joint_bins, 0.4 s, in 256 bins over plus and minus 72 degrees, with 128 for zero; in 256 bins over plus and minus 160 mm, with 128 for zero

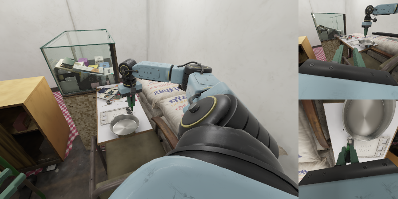R joints 39 77 -40 88 -100 89 -141, 394 -547 813, 0 0 -100, 55 84 0, 12. L joints 16 2 -21 98 -99 55 104, 458 -69 873, 27 -96 0, -93 -26 -26, 30. Torso joints 186. Camera 59 -79 1236, 36 -74 -57, -90 -44 0

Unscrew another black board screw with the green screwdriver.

127 127 130 128 127 129 211 1 128 128 128 128 128 128 128 71 128
